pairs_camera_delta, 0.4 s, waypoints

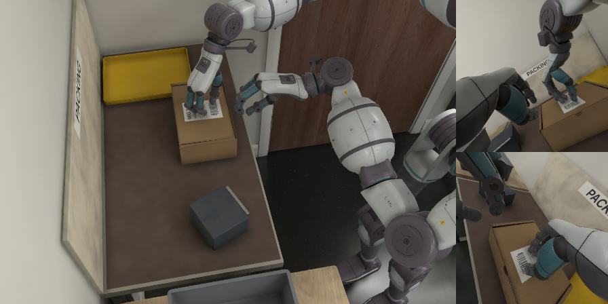R -63 -142 1336, 3 57 82, -64 64 -42, 27, tips 21 34 153, 30 82 154, 6 81 155. L 51 -122 1229, -62 54 57, 77 27 58, 14, tips 21 -41 153, 30 -75 154, 6 -75 154. Base. Camera 1888, 0 -60 -80

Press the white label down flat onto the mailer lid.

R: position x=+1 y=+1 z=+4 rotation rx=-5.8 ry=-4.0 rz=+3.1 grip=+1 thumb thumb_x=+0 thumb_y=-1 thumb_z=+1 index index_x=+0 index_y=+1 index_z=+0 middle middle_x=+0 middle_y=+1 middle_z=+0 | L: position x=+0 y=+0 z=+1 rotation rx=-0.1 ry=-0.1 rz=-0.2 grip=+1 thumb thumb_x=+0 thumb_y=-1 thumb_z=+0 index index_x=+0 index_y=+0 index_z=+1 middle middle_x=+0 middle_y=+1 middle_z=+0 | base forward=+0 left=+0 turn_left=+0.0
